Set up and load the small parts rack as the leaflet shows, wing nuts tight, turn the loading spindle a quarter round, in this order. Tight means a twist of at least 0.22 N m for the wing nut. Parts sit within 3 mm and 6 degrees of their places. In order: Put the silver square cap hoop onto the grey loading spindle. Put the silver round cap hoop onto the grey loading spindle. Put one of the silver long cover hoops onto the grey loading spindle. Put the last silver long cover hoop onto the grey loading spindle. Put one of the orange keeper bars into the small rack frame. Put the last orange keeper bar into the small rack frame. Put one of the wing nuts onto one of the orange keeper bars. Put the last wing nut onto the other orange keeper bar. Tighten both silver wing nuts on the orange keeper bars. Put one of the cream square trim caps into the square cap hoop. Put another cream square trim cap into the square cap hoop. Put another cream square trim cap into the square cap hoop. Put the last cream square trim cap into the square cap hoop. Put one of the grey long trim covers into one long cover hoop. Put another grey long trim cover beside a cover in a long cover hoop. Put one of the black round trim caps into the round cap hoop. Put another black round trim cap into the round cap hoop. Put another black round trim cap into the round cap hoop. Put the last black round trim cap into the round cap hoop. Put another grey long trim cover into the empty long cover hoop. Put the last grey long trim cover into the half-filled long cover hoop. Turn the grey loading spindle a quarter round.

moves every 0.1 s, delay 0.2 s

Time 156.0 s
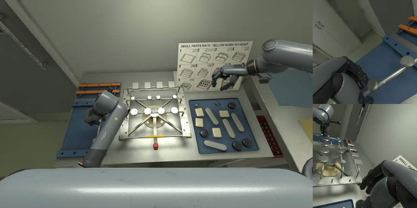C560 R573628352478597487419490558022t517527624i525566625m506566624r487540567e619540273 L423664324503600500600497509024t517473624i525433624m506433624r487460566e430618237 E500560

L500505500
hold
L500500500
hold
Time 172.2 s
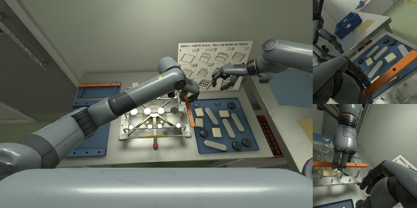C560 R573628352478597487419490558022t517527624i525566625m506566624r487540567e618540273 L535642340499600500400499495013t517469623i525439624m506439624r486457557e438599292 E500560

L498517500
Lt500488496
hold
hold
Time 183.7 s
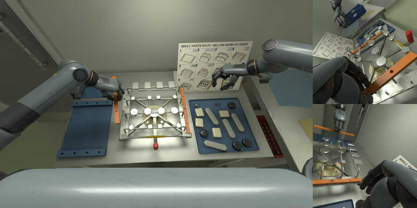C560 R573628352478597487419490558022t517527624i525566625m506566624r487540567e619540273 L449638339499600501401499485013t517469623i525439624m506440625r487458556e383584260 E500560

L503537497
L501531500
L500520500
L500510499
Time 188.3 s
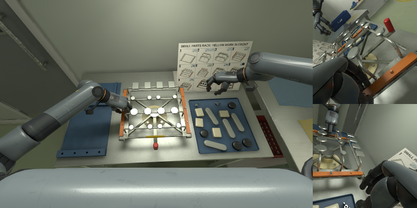C560 R570642354484598492422493562022t517527624i525566625m506566624r487540567e617545277 L452662335499600504400500498017t516471624i525438624m506438625r487458556e389593260 E500560

R485554505505506491500 L500490499t500514500i501485501m500485500r500501507
R489541504504504493500 L500479499i501488500r500502506
R495525504503502495500 L499468500r500501505
R500513503502502497500 L498456500
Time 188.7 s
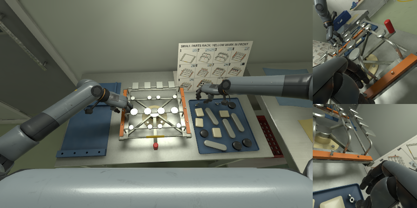C560 R563667356496600498428499569022t517527624i525566625m506566624r487540567e607552290 L452660335499600504400499498037t516481624i526427625m506427625r487459561e388592260 E500560

L496449501499498500500r500499502
L485454504496492499500
R500500499 L472464509494485497500r500500501
L457477514491478494500
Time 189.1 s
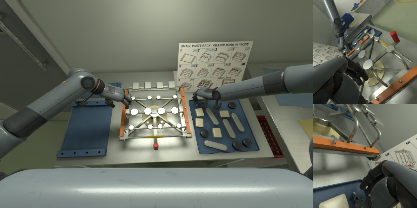C560 R562674358500600501430500571022t517527624i525566625m506566624r487540567e599551299 L452642335500600504400500497050t516487624i527420625m506420625r487460566e384586259 E500560

L446487517489473492500
L442492518490471491500
R500500500 L445494517491472491500
L458495512494478493500
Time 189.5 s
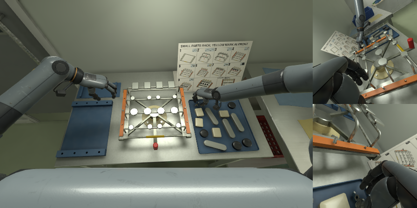C560 R562674358500600501430500571022t517527623i525566625m506566624r487540567e598551300 L435631340508599493406505467050t516487624i527420625m506420625r487460567e378579255 E500560

L473496507496485495500
L486498504498492498500
hold
hold
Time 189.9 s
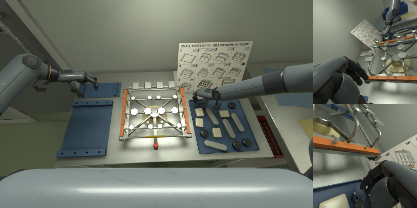C560 R562674358500600501430500571022t517527624i525566625m506566624r487540567e599551300 L417628345522597488423510437050t516487624i527420625m506420625r487460567e377577250 E500560

hold
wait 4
L501500500
hold
hold
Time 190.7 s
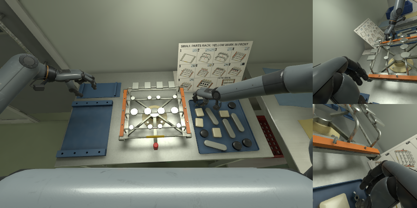C560 R562674358500600501430500571022t517527624i525566625m506566624r487540567e599551299 L416628346523597488424510435050t516487624i527420625m506420625r487460567e376577250 E500560

hold
R497503500500503500500
R497506501500506500500
R499511502501505500500
R501516501
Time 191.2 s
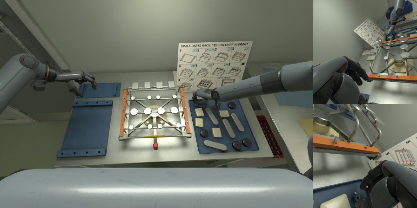C560 R561675358500600501432499573022t517527624i525566625m506566624r487540567e597550301 L416628346523597488424510436050t516487624i527420625m506420625r487460567e376577250 E500560

R500515499
R501510500 L501499499
R500505500
hold
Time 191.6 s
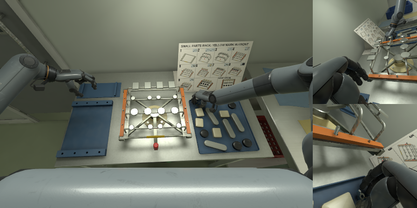C560 R561680358500600501434499575022t517527624i525566625m506566624r487540567e594554303 L416628346523597488424510436050t516487624i527420625m506420625r487460567e376577250 E500560

hold
hold
Rt500503500i500497500m500497500
Rt500505500i499495500m500495500
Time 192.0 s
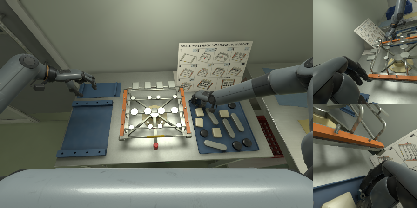C560 R562681358500600502434499575022t517527623i525566625m506566624r487540567e594555303 L416628346523597488424510436050t516487624i527420625m506420625r487460567e377577250 E500560

Ri499494500
Rt500505500i499494500m500495500
Rt500506500i499494500m500495500
Rt500506500i499494500m500495500
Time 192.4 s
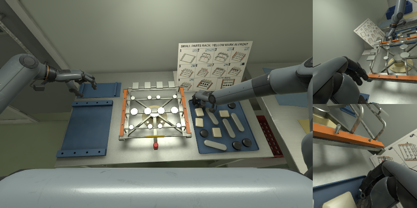C560 R562681358500600501434499575015t517529624i525561625m506562625r487540567e593555303 L416628346523597488424510436050t516487624i527420625m506420625r487460567e376577250 E500560

Rt500507500i499494500m500495500
Rt500503499i500498499m500495500
Rm500495500
Rt501508498i500495498m500499499
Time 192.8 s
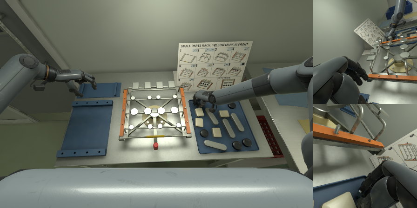C560 R562681359500600501434499575008t517531625i524556626m506556625r487540567e594555303 L416628346523597488424510436050t516487624i527420625m506420625r487460567e377577250 E500560

Rt501512497i499493498m500499498r500500498
Rt501514497m500499498r500500497
R500502500
R499497500m500497499r500500497
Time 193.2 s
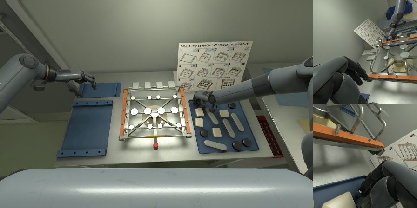C560 R562681358501600501434499575007t516532624i524555625m506555624r487540566e593555303 L416628346523597488424510436050t516487624i527420625m506420625r487460567e376577250 E500560

R497489500r500500497
R491473499500498500500t502509497
R484459497500496500500t502508498r500500497
R475450495500494500500
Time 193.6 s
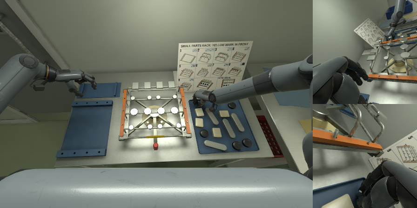C560 R560677358500600501434499575006t516533624i524555625m506556625r487540562e593552303 L416628346523597488424510436050t516487624i527420625m506420625r487460567e376577250 E500560

R468448493499492499500t501510497r500501498
R465447493499491499500t501511497r500501498
R463449493499491500500
R457459492499490500500i499493498r500501498
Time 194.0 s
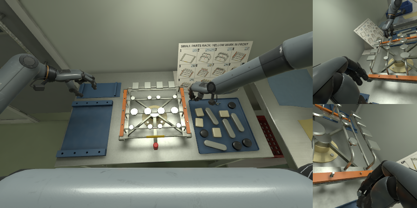C560 R549657356500600502427499568006t516533624i524555625m506555624r487541559e588532307 L416628346523597488424510436050t516487624i527420625m506420625r487460567e376577250 E500560

R452471490499488500500m500496498
R445484489499487500500t502510498m500497498r500501499
R439494489500486500500t502508498i499494498e464497512
R436500488500485500500r500500501
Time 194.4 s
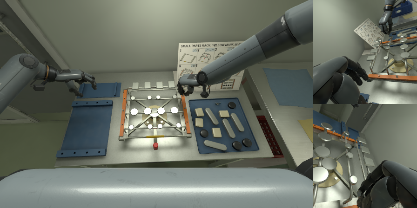C560 R530641352500600501417499556006t516533624i524555626m506555624r487542557e578516307 L416628346523597488424510436050t516487624i527420625m506420625r487460567e376577250 E500560

R437501488499485500500t501509498m500498499
R437500487499485500500r500499502
R436499488500485501500t501510497
R437500487501485501500m500497499
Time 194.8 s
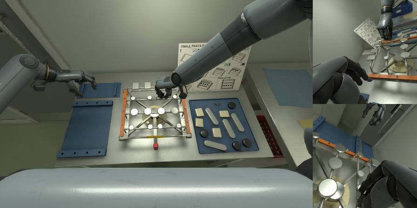C560 R503641347501600500407500536006t517533624i524555626m506555624r487542558e562516312 L416629346523597488424510436050t516487624i527420625m506420625r487460567e377577250 E500560

R437501487500485501500
R437502488500485500500i499493498
R439505489500486500500t502510497m500496498r500501499
R448515489500488501500t502511497i499492497r500501498
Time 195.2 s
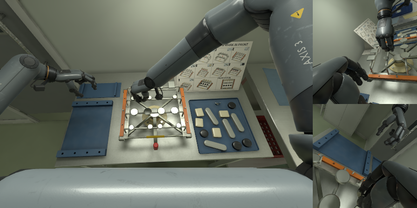C560 R475641342500600500401500514006t516533624i524555626m506556624r487541559e547522315 L416628346523597488424510436050t516487624i527420625m506420625r487460567e377577250 E500560

R460525491500491501500e478539500
R476526495501495501500
R488522498501497501500
R497512500
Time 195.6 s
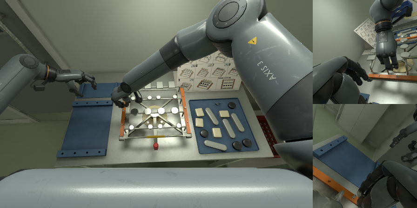C560 R455649338501600500400501498005t517533624i524555625m506555624r486542557e536536315 L416628346523597488424510436050t516487624i527420625m506420625r487460567e377577250 E500560

R500505499t501509498i499494498
Rm500497499
Rt501508498r500500501
R500500500500501500500
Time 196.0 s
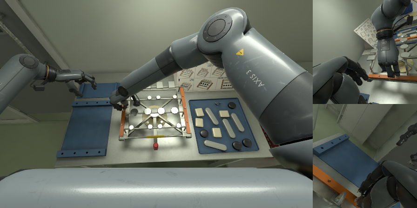C560 R453653338500600501400500496006t516533624i524555625m506555624r486542557e533543315 L416628346523597488424510436050t516487624i527420625m506420625r487460567e376577250 E500560

R500501500499507501500
R500503500497513502500
R501503500498510501500
R501503500
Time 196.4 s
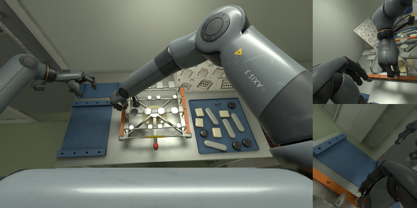C560 R453654338499600500400499503006t516533624i524555625m506555624r487542558e532541314 L416628346523597488424510436050t516487624i527420625m506420625r487460567e376577250 E500560

R500504499
R500506499
R500505500
hold
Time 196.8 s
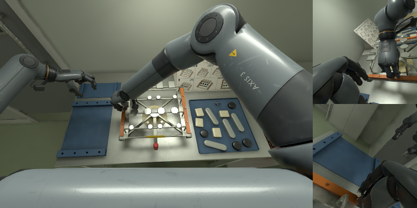C560 R453656338498600499400499509006t516533624i524555625m506555624r487542558e529540314 L416628346523597488424510436050t516487624i527420625m506420625r487460567e377577250 E500560

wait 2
R500501500
R500503500500499501500
R500504500
R500503500
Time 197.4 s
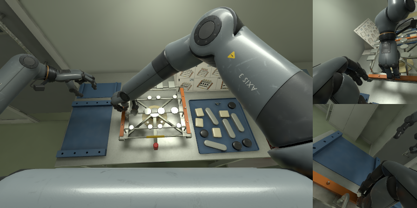C560 R453657338498600499400499509006t516533624i524555625m506555624r487542558e529542314 L416628346523597488424510436050t516487624i527420625m506420625r487460567e377577250 E500560

R500502500
hold
Rt502511497
hold
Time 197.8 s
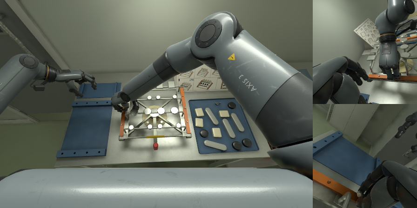C560 R453658338498600499400498509006t516532624i524554625m506555624r487542558e529544314 L416628346523597488424510436050t516487624i527420625m506420625r487460567e376577250 E500560

Rt501509498i500496499
R500500500t500503500i500498500m500499500
Rt500499500i500501500m500501500
Rt500498500m500501500
Rt500498499i500504500m500502499
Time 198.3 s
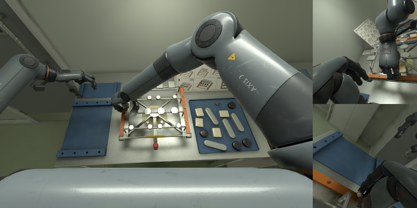C560 R453658338498600499400498509007t516532625i524555626m506555625r487542558e530544314 L416628346523597488424510436050t516487624i527420625m506420625r487460567e376577250 E500560

Rt500498500i500503500m500503500
R500499500t500495500i501507500m500506500r500499501
R500495500t501495499i501510499m500509500r500499504
R501489500t501498499i501508499m500507500r500498506
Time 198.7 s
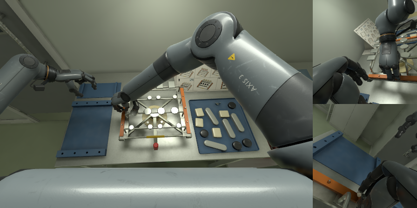C560 R453658338498600499400498509012t516529624i524558626m506558624r487542558e530544314 L416628346523597488424510436050t516487624i527420625m506420625r487460567e376577250 E500560

R504477501500501500500r500499506
R510468502500503500500t500502500i500501500r500499505
R524467504500507499500
R539473506500511499500
